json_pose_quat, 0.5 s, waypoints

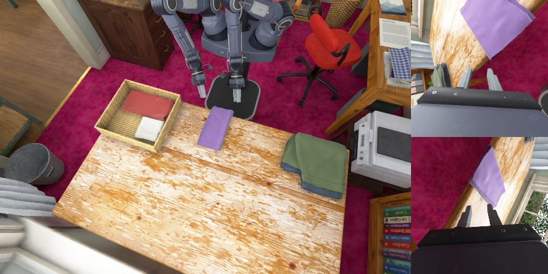R 469 -109 841, 63 45 -63, 40 51 76, 36. L 438 93 838, 70 29 -65, -49 -48 -73, 36. Base. Camera 1139 170 1837, -38 -16 -91, -31 95 -4
{"right": {"position": [0.469, -0.109, 0.841], "rotation": [0.231, 0.341, 0.837, 0.360], "gripper": 0.036}, "left": {"position": [0.438, 0.093, 0.838], "rotation": [0.312, -0.814, 0.404, -0.276], "gripper": 0.036}, "base": [0.000, 0.000, 0.000]}

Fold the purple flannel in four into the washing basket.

{"right": {"position": [0.453, -0.077, 0.819], "rotation": [0.291, 0.430, 0.755, 0.400]}, "left": {"position": [0.445, 0.101, 0.814], "rotation": [0.336, -0.698, 0.524, -0.353]}}
